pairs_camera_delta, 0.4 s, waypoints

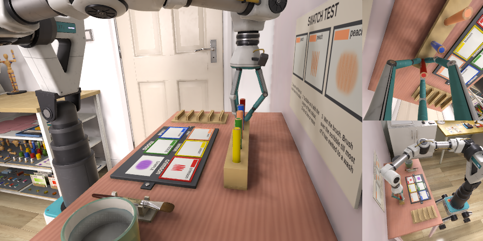R 182 -10 643, 3 95 33, -95 -7 29, 10, tips 0 -11 199, 10 6 199, -10 6 199. Camera 1024, -7 -95 -31

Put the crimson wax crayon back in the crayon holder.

position x=+1 y=+2 z=+0 rotation rx=-0.1 ry=+0.0 rz=+0.0 grip=-10 thumb thumb_x=+0 thumb_y=+3 thumb_z=-1 index index_x=-4 index_y=-2 index_z=-1 middle middle_x=+5 middle_y=-3 middle_z=-2
